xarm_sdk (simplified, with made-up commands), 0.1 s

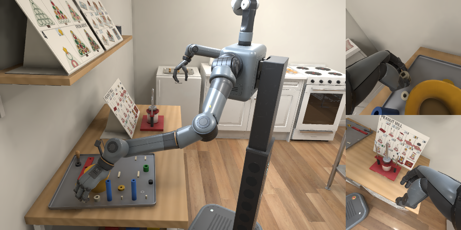R 514 -255 273, -32 13 -94, 83 51 -21, 40, tips 17 18 124, 26 75 125, 6 75 124, -15 75 121. L 405 754 63, 34 0 -94, -2 -100 0, 22, tips 17 -28 124, 25 -67 125, 6 -66 125, -14 -60 121. Base. Camera -257 1271 739, 44 -81 -40, -87 -49 3
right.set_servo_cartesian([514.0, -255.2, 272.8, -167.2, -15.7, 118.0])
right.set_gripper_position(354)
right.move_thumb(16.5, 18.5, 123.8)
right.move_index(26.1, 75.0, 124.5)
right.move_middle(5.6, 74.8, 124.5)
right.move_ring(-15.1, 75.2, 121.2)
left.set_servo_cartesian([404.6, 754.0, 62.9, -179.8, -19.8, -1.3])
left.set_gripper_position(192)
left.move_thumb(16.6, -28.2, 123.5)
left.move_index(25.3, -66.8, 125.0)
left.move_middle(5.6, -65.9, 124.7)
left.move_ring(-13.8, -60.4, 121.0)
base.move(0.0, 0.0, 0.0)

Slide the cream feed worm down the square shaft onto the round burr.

right.set_servo_cartesian([513.8, -255.4, 272.9, -167.3, -15.8, 118.0])
right.set_gripper_position(353)
right.move_thumb(16.6, 18.2, 123.9)
right.move_index(26.0, 75.5, 124.7)
right.move_middle(5.6, 74.5, 124.2)
right.move_ring(-15.5, 75.5, 121.2)
left.set_servo_cartesian([404.3, 754.1, 78.0, -179.8, -20.2, -1.3])
left.set_gripper_position(58)
left.move_thumb(17.6, -37.6, 120.9)
left.move_index(25.2, -61.6, 123.7)
left.move_middle(5.6, -61.9, 123.6)
left.move_ring(-14.3, -61.1, 121.1)
